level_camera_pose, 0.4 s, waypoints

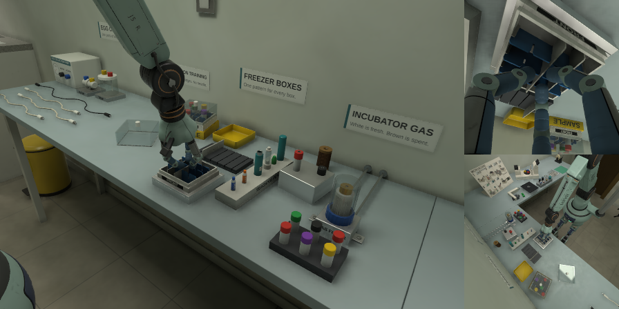R -104 399 698, 14 96 24, -79 -4 61, 16, tips 0 -17 146, 13 8 146, -13 8 146. Base. Camera 469, 2 47 88, 100 -4 0
R474600424514596524421496561016t500500500i500500500m500500500 B500500500

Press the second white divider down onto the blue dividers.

R474594426514596524421496561017t500500501i501500500
